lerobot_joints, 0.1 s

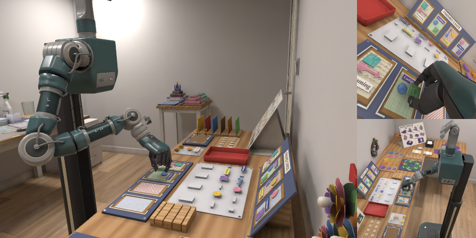R joints 1 34 -43 128 -7 -80 57, 383 -87 35, 3 0 -100, 100 -6 3, 15, tips 15 26 124, 15 66 125, 6 45 63, -10 43 56, -22 42 51. Torso joints 776. Base. Camera 740 -919 420, -31 93 -21, 95 31 -4
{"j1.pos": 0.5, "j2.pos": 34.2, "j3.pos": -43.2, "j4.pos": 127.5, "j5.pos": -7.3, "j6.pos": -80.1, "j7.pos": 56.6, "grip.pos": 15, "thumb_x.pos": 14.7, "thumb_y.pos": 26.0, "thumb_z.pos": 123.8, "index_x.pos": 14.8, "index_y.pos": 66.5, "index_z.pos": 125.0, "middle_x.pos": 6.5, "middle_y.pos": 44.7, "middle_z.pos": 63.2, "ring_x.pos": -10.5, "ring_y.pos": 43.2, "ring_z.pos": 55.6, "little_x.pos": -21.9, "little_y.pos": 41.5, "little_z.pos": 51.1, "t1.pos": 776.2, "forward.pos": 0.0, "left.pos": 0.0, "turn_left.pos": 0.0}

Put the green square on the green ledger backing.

{"j1.pos": -4.0, "j2.pos": 36.7, "j3.pos": -44.0, "j4.pos": 129.5, "j5.pos": -10.2, "j6.pos": -78.3, "j7.pos": 59.1, "grip.pos": 1, "thumb_x.pos": 15.8, "thumb_y.pos": 33.8, "thumb_z.pos": 122.6, "index_x.pos": 15.8, "index_y.pos": 58.6, "index_z.pos": 123.2, "middle_x.pos": 6.5, "middle_y.pos": 44.8, "middle_z.pos": 63.1, "ring_x.pos": -10.7, "ring_y.pos": 43.5, "ring_z.pos": 55.3, "little_x.pos": -21.4, "little_y.pos": 41.5, "little_z.pos": 51.1, "t1.pos": 776.6, "forward.pos": 0.0, "left.pos": 0.0, "turn_left.pos": 0.0}
